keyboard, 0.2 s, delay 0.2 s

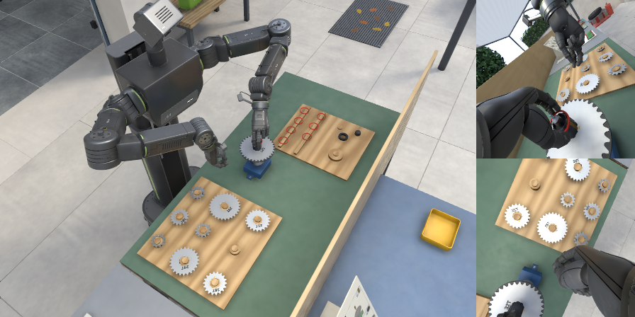R -81 1062 863, 65 57 50, -46 82 -35, 0, tips 20 61 89, 18 69 105, 2 66 107, -8 27 57, -17 28 51. L 23 1090 961, 0 98 -19, 6 19 98, 37, tips 13 -15 105, 20 -64 105, 5 -64 105, -8 -35 51, -18 -34 47. Base. Camera 1259, -3 78 63, 100 4 0

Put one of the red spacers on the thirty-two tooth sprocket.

L> f1 s1 i4 x15
